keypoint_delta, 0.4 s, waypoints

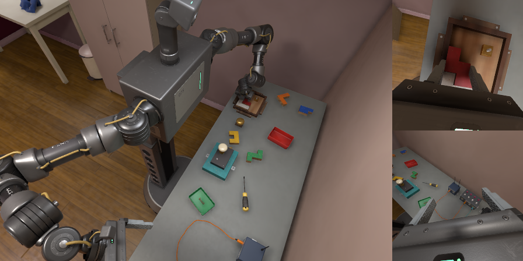R -108 666 82, 85 52 6, 26 -33 -91, 110. L 341 1130 1028, 20 91 36, 87 0 -49, 55. Base. Camera 1173, 1 83 56, 100 -2 0

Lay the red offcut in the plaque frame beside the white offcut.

R500500500 L499508499489500506509500495 B500500500
